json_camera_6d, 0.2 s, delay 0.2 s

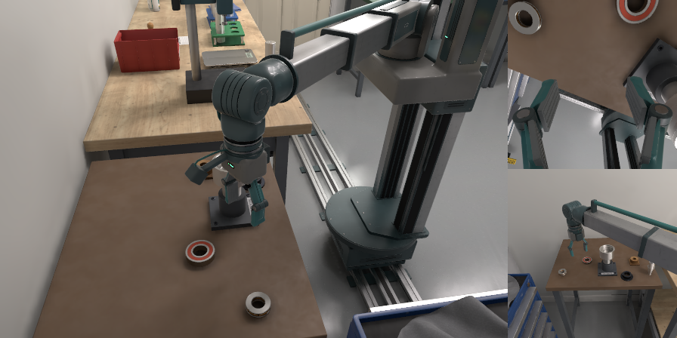R -18 72 717, 0 81 59, -62 -46 63, 68. Camera 628, 0 -81 -59
{"arm": {"position": [-0.018, 0.072, 0.717], "rotation": [-0.783, 0.366, -0.503, -0.622, -0.463, 0.631], "gripper": 0.068}}

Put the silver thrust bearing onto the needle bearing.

{"arm": {"position": [0.002, 0.173, 0.686], "rotation": [-0.736, 0.398, -0.548, -0.677, -0.434, 0.594], "gripper": 0.068}}
